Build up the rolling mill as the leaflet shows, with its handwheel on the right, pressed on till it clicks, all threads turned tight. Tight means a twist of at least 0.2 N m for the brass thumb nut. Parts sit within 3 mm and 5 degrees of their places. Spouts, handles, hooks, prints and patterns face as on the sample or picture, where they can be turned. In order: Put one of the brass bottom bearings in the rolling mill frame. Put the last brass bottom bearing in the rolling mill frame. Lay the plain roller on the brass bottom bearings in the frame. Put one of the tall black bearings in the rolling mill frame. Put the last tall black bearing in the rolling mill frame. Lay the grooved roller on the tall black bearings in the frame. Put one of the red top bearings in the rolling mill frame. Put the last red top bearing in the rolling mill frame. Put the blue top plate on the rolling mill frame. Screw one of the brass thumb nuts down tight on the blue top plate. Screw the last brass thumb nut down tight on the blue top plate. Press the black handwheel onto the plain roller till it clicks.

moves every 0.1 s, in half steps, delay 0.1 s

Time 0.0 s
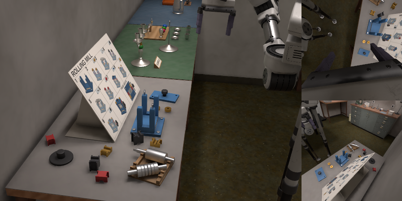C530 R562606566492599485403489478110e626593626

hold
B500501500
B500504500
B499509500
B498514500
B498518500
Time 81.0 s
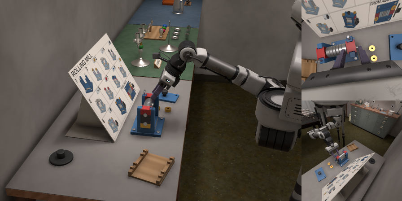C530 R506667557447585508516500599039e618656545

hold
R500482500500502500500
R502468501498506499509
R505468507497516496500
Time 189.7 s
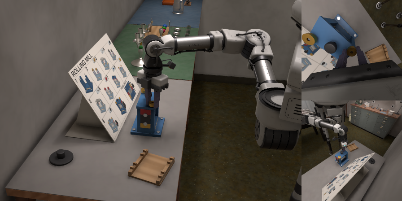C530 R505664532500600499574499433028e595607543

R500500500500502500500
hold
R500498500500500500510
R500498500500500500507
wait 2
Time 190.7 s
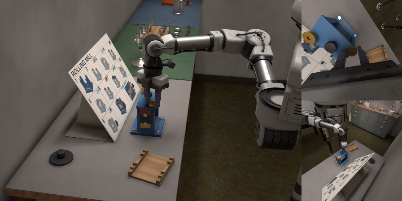C530 R505664532500600500582500442035e595608543

R500500500500390500500
R500502500500388500500
R500500500500388500500
R500500500500388500500
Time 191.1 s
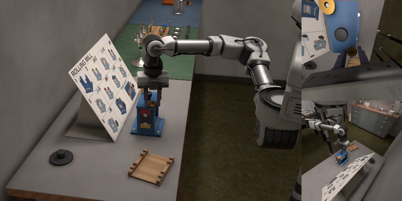C530 R505664532500600499598500519035e594616546

R500500500500388500500
R500500500500388500500e499508502
R500500500499388502500
R500500500500388500500e496512503
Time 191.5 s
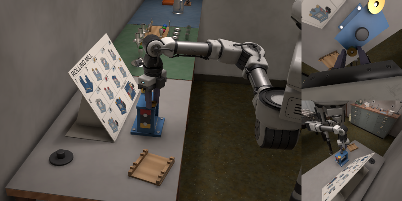C530 R505664532500600499552501585035e593620547

R500500500500394500465e499490497
R500500500500428500500
R500498500500474500500e502486497
R500500500498534499500
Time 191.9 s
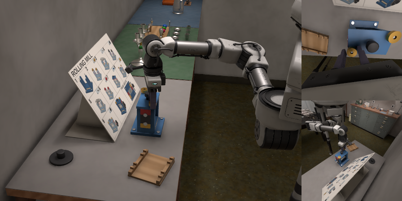C530 R505664532500600499484501599035e593620547

R500500500498584499500
R500500500500610500500
R500500500500614500500
R501500498500614500500
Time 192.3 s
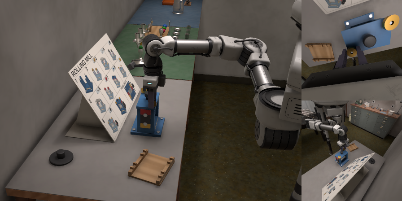C530 R505664532500600499531501595028e594615545

R499500497500614500500e503470490
R498500499501614498500e501494498
R498500499500614500500
R498500499500616500500e499504502
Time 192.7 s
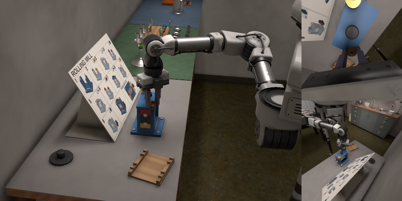C530 R506664532500600499591500542029e595610544

R498500499500614500500e499502502
R498500499500614500500e499504502
R499500502500608500500e496502500
R499500502500574500500
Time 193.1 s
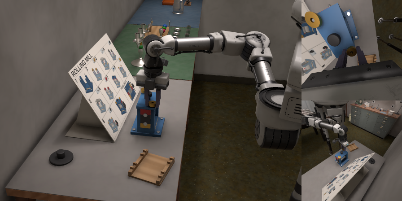C530 R505664532500600499592500461028e595610544

R499500502500538500500
R500500500500514500500
hold
R500500500500502500500
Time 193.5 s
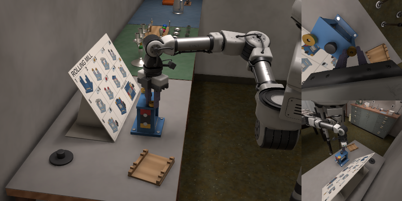C530 R505664532500600499574500432028e595609544

hold
hold
R500500500500504500500
R500500500500508500500
hold
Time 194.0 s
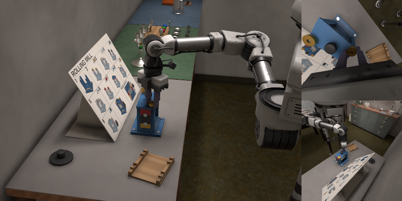C530 R505664532500600499572500431028e595609543

hold
R500500500500502500512
hold
hold
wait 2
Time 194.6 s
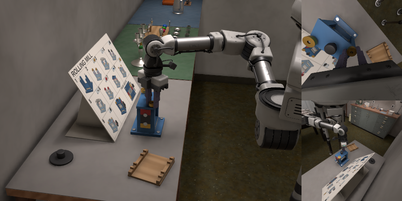C530 R505664532500600499571500429028e595609543

hold
hold
hold
R500498500500454500500
R500496500500410500500e496532511
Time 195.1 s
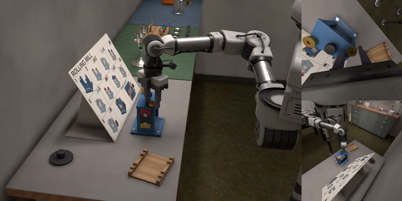C530 R505664532500600499573500431040e595609543

R498496499500392500500
R500496500500392500500
R500496500500390500500
R500498500500390500500
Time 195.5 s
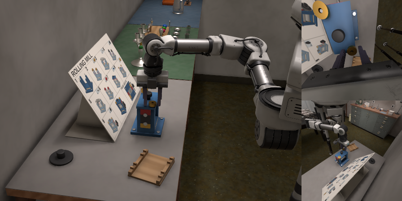C530 R505663532500600499600500503040e594615545

R500496500500390500500
R500496500500398500500e497504501
R500498500500436500500e504490497
R500498500500476500500
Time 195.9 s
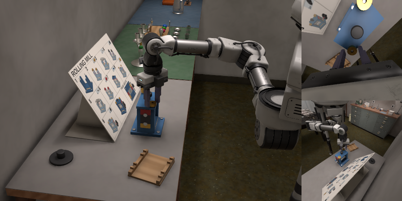C530 R505662532500600499571500571040e593619547

R500500500
hold
R500498500
R500478500501500503500
R497458501502498505507
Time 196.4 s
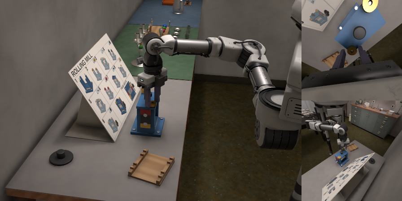C530 R505662532500600499568500574040e593618546

R487452495508496511500
R471460486513494518500
R441484470515494522500
R417510456513494521500
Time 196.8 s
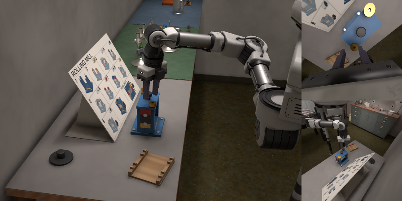C530 R502653530492600504565502576044e593614545

R406530448513494518500
R407536446510494515500
R407538446509496512500
R407540446509496512500
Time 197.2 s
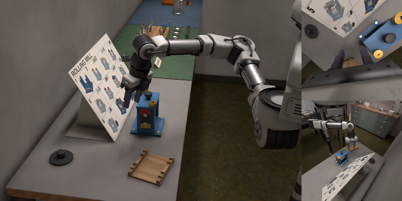C530 R486657521480597512562503578047e580614544

R408542447510496515500
R408544447512494516500
R407544449510496515500
R407544449509496512500
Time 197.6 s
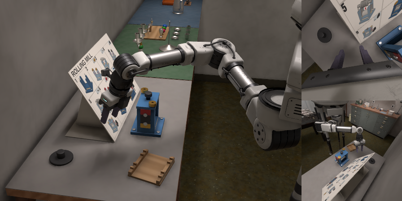C530 R464666509469593519559503581047e562615540

R409544450509496512500
R409544450510496515500
R409548454512496516500
R412548460514496517500
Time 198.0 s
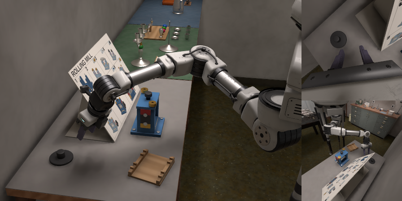C530 R445675497460588524556503583047e545619532

R432542474515496518500
R454532488514496517500
R478516499508496511500
R493506501
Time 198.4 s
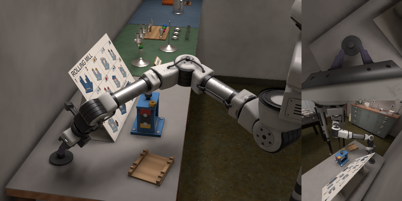C530 R430684491449580531553501585047e533625524

R501500503502500501500
R502500501
R500502500
R495510504
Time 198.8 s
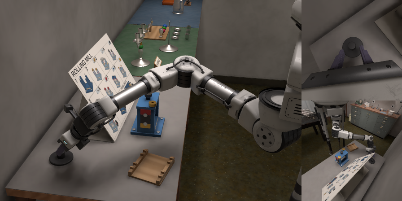C530 R430685491447579531552501585047e533625524

R488520509
R484526512
R483528511
R483524509
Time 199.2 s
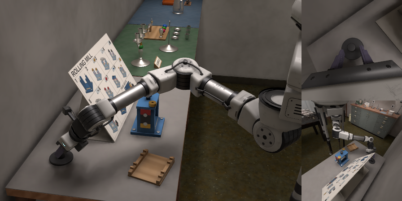C530 R427688493447579531552501585047e532627524

R486520508
R492512507
hold
hold
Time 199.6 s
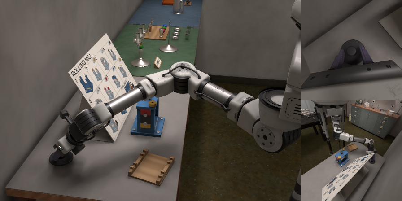C530 R424692495447579531552501585047e531630523

R502500501500500500460
R500500500500500500460
R500500500500500500460
hold
R500500500500502500465
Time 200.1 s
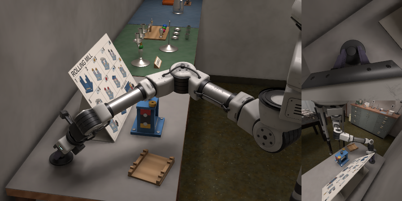C530 R424692495447579531552501585029e531630523

hold
R500500500500500500500
hold
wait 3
R505480498497500501500
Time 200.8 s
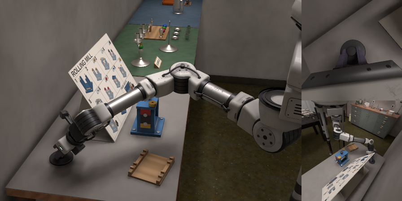C530 R425692495447579532553501585028e531630523

R515458497493502501500
R530432496485504503500
R542416494477506504500
R550406493475508504500
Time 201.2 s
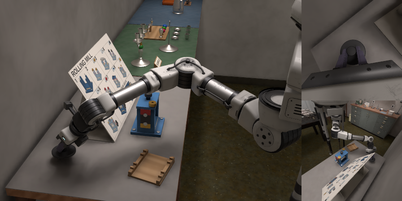C530 R428685494447580528554506584028e534627526

R551404494473508503500
R554406498470510501500
R559410505468510500500
R565418520465510501500
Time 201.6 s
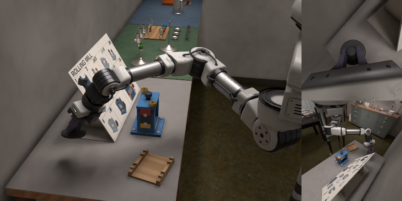C530 R440662493447584513559526576028e546620533

R567426535465510501500
R570440550464512498500
R572454560468510496500
R570468571470510497500
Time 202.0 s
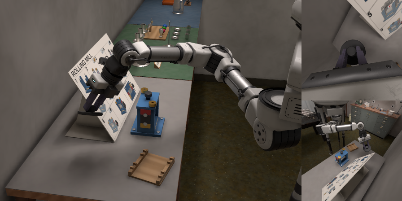C530 R453649500447585498564541564028e562620541

R571478578471510495500
R568486583473508494500
R565492584475508495500
R563496585475508495500e559540512
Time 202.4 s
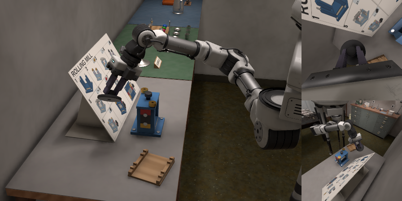C530 R469644518450585482570552549028e579626547

R562498587474508493500e548538508
R563500585474508493500
R564500586474508493500
R564498586475508491500
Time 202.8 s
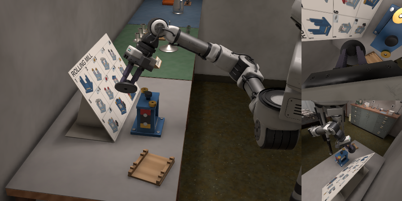C530 R483643536452582470575556534028e590634549

R563500585474508490500
R561506584475508488500
R561512584473510487500
R557524579469510485500
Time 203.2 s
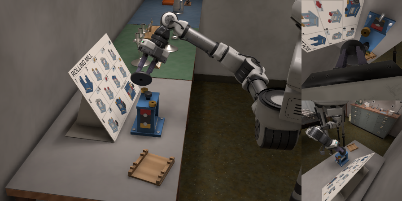C530 R496643555456579457581556518028e596637549

R551538574468508484500
R540556563469508483500
R529570550469508481500
R517584535470508479500e469516499
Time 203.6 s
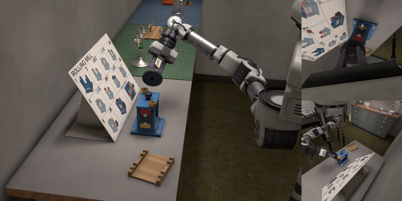C530 R506653570461572442588548500028e594640549

R508594523472506480500
R499598511474506481500
R490598501476504482500
R490578497483504486500
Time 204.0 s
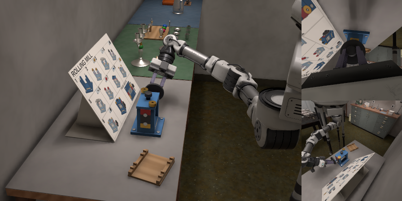C530 R507672575468563429593533487028e586646549

R491554495490502490500
R497526496
hold
hold
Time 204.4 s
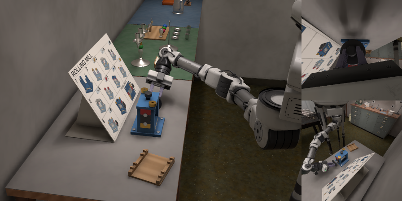C530 R505683574471560425595526484028e579651547

hold
hold
R497500494
R496500486
R498500483
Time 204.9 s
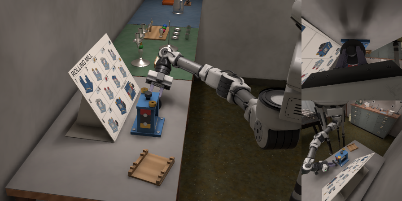C530 R505683573471560426595527484028e579651548

R499498486
R498498487
R498498487
R500500491
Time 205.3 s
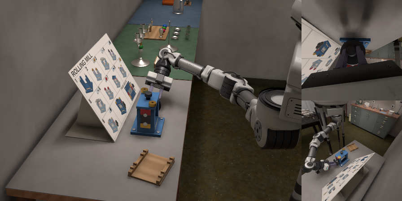C530 R504682570471560426595526484028e583652548

R500500496
hold
hold
R498500495
R497498489
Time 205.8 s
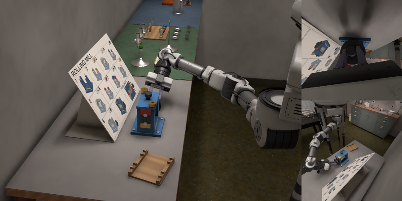C530 R504682569471560426595526484028e584653548

R498498487
R497498485
R497498480
R496498475
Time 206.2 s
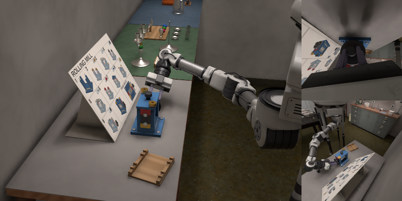C530 R504682568471561426595526484028e586653548

hold
hold
R497498485
R499498493
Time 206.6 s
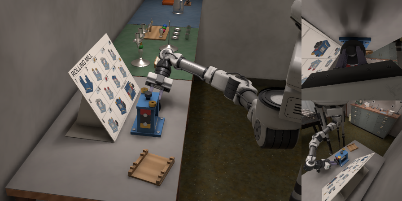C530 R504682568469561427595527483028e587654548

R502498501
R501498507
R501498507
hold
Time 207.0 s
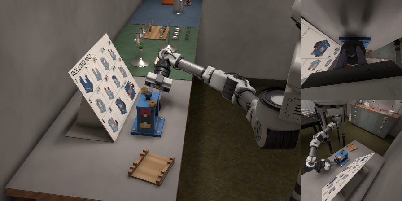C530 R504682568471560426595526484028e584653548

hold
hold
R500498500
R500500496500500500519
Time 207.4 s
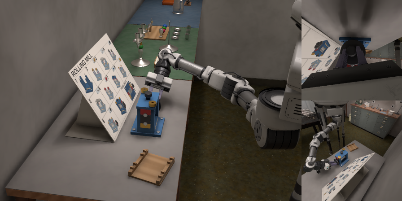C530 R504682569471560426595526484028e584653548

hold
hold
R499500497
hold
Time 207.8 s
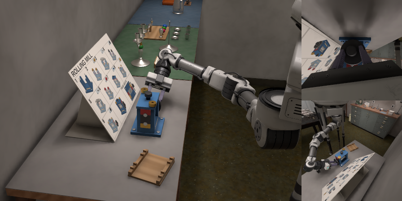C530 R504682568471560426595526484047e585653548

hold
R501498503
R506488515
R513474530
R515458543507504499500
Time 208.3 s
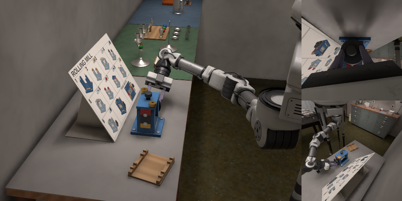C530 R505681569471560425595526484047e584652548

R517446548517506498500
R514440544527508497500
R511442538531510497500
R510450531530510496500
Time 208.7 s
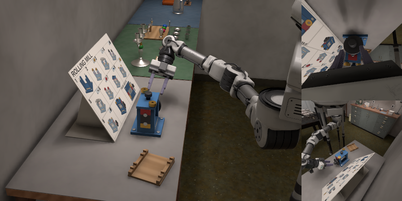C530 R508671579469568434595527483047e583643549

R507462524523508496500
R504478514513506498500
hold
hold
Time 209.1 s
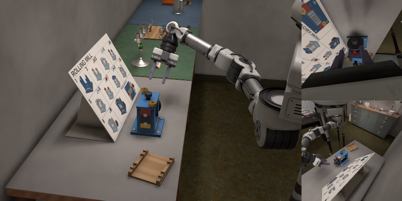C530 R509663584467579448594528482047e588635549

hold
hold
hold
hold
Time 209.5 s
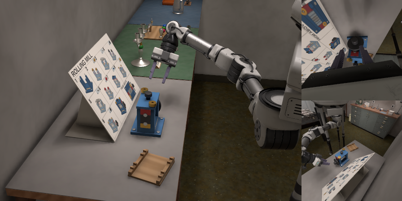C530 R509663584467579448594528482047e588635549

hold
hold
hold
hold
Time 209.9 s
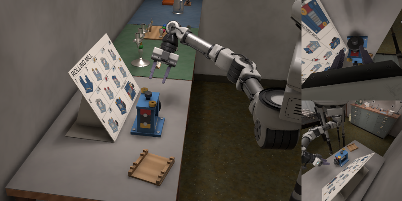C530 R509663584467579448594528482047e588635549

done
